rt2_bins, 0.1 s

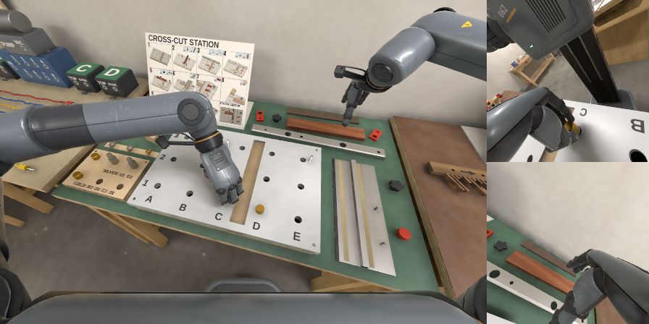R 592 -313 176, 0 -1 -100, 92 -38 0, 96, tips 17 -11 122, 29 104 124, 6 105 125, -18 106 121. L 351 56 93, -1 0 -100, 82 58 -1, 14, tips 17 -30 124, 25 -61 125, 6 -61 124, -13 -54 121. Base. Head 0 53. Camera 124 0 536, 60 0 -80, 0 -100 0

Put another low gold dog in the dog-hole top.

0 128 128 128 128 128 128 0 128 128 128 128 128 128 128 128 128 128 128 128 128 128 127 129 128 128 255 128 128 128 128 128 128 128 128 128 128 128 128 128 128 128 128 128
